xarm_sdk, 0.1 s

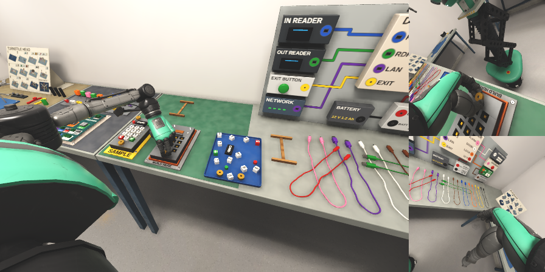R 289 -397 363, -1 1 -100, 94 -34 -1, 96, tips 15 -12 123, 21 106 124, 4 106 125, -13 107 122, -28 104 102. L 390 438 51, 0 -1 -100, 38 93 -1, 13, tips 16 -33 124, 24 -62 126, 5 -61 125, -10 -42 56, -22 -41 51. Base. Camera 97 47 505, 64 43 -64, 54 -84 -3
right.set_servo_cartesian([288.9, -397.4, 362.8, -179.4, -0.1, 70.3])
right.set_gripper_position(850)
right.move_thumb(15.0, -12.0, 123.1)
right.move_index(21.1, 105.7, 124.2)
right.move_middle(4.0, 106.3, 125.3)
right.move_ring(-12.5, 106.7, 121.6)
right.move_little(-28.1, 104.4, 102.2)
left.set_servo_cartesian([390.5, 438.4, 50.5, -179.5, 0.4, 157.8])
left.set_gripper_position(118)
left.move_thumb(16.5, -33.1, 123.6)
left.move_index(24.0, -62.0, 125.7)
left.move_middle(5.0, -60.8, 124.7)
left.move_ring(-9.8, -42.1, 56.3)
left.move_little(-21.6, -40.9, 51.1)
base.move(0.0, 0.0, 0.0)

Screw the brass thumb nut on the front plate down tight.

right.set_servo_cartesian([288.7, -398.0, 362.4, -179.4, -0.2, 70.3])
left.set_servo_cartesian([391.3, 439.1, 52.1, -179.8, -0.1, 141.5])
left.set_gripper_position(3)
left.move_thumb(16.5, -40.6, 121.1)
left.move_index(23.5, -57.0, 124.2)
left.move_middle(5.0, -57.3, 123.2)
left.move_ring(-9.9, -42.6, 55.8)
left.move_little(-21.4, -41.3, 51.1)
base.move(0.0, -0.1, 0.0)
